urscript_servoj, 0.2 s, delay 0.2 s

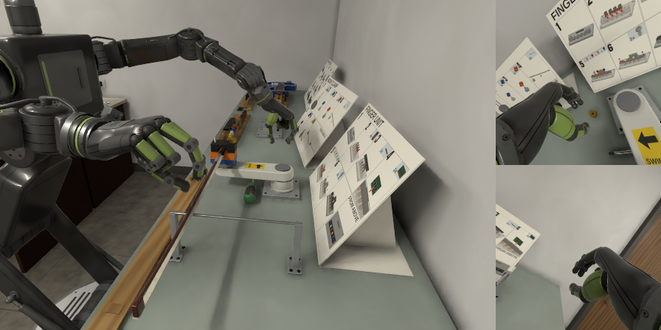R joints 103 83 -111 126 -2 -49 95, 540 -363 270, 72 -8 -69, 68 -9 72, 20, tips 15 29 124, 23 64 125, 7 65 125, -10 40 66, -22 39 59. L joints 100 29 -115 74 69 -56 71, 655 198 133, -1 0 -100, -97 -24 1, 37, tips 15 -20 124, 24 -73 125, 6 -73 125, -10 -40 66, -22 -39 60. Torso joints 457. Base. Camera 673 -737 470, -12 90 -42, 99 14 1
servoj([1.7946, 1.4556, -1.9372, 2.1930, -0.0293, -0.8486, 1.6530]) # right
rq_move(202) # right
set_thumb([0.015, 0.029, 0.124]) # right
set_index([0.023, 0.064, 0.125]) # right
set_middle([0.007, 0.065, 0.125]) # right
set_ring([-0.010, 0.040, 0.066]) # right
set_little([-0.022, 0.039, 0.059]) # right
servoj([1.7497, 0.5104, -2.0058, 1.2936, 1.1957, -0.9832, 1.2356]) # left
rq_move(156) # left
set_thumb([0.015, -0.020, 0.124]) # left
set_index([0.024, -0.073, 0.125]) # left
set_middle([0.006, -0.073, 0.125]) # left
set_ring([-0.010, -0.040, 0.066]) # left
set_little([-0.022, -0.039, 0.060]) # left
set_torso([0.457])
set_base([0.000, 0.000, 0.0000])

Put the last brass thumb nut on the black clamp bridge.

servoj([1.7945, 1.4582, -1.9372, 2.1964, -0.0303, -0.8493, 1.6530]) # right
set_index([0.023, 0.063, 0.125]) # right
servoj([1.6501, 0.3938, -2.0087, 1.0622, 1.1668, -1.0528, 1.4053]) # left
rq_move(155) # left
set_ring([-0.010, -0.040, 0.067]) # left
set_little([-0.021, -0.039, 0.060]) # left
set_base([0.000, 0.000, -0.0001])
